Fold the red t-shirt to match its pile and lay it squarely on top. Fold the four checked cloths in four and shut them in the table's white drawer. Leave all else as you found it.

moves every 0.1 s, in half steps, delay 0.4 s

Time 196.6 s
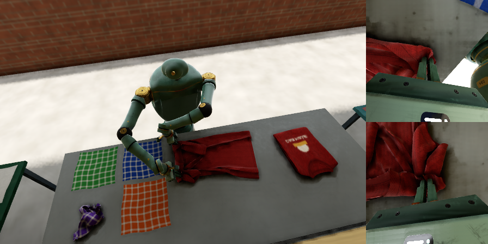C551 R483784363555583510517500402009e401724406 L475785425531595505486499599005e526710438

hold
hold
hold
hold
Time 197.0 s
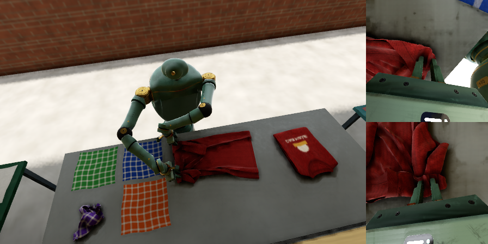C551 R483785363553584509517500402019e402723406 L475785425531595505486499599019e526709438

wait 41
R500498502500500500524 L500498502500500502523
R500492502500500502500 L500492502
R492480499499500508500 L498480500499500508500
R478460495496500520500 L496460500496500518500
R468440494493500529500 L498442500495498526500
R466428496492500533500 L506430499495498524500
R470426499494500532500 L521428496496498520500
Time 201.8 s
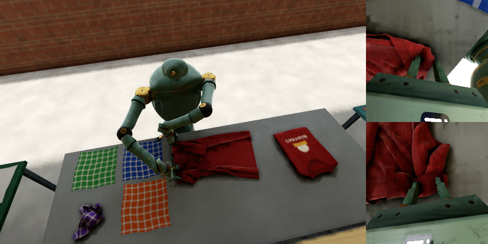C551 R482783364552585509518500402043e401722406 L475784425528596505486499599042e527708438

R475430505497500528500 L541430493498498514500
R483436510497500524500 L559436491499498508500
R486440513496500520500 L570442490499498506500
R484442514496500518500 L574444488500498504500
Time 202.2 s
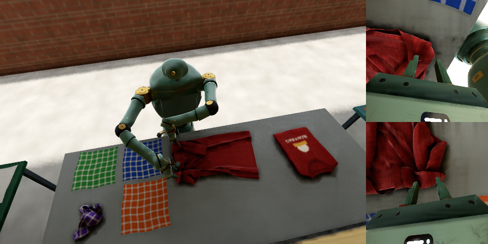C551 R476772363535593505517499402043e403709405 L476772425514599502485500599042e540701438

R486446517498500516500 L576446489502498504500
R488448517498500516500 L576448491500500504500
R488448517498500516500 L578448491500500504500
R488450519496500516500 L578450491500498504500
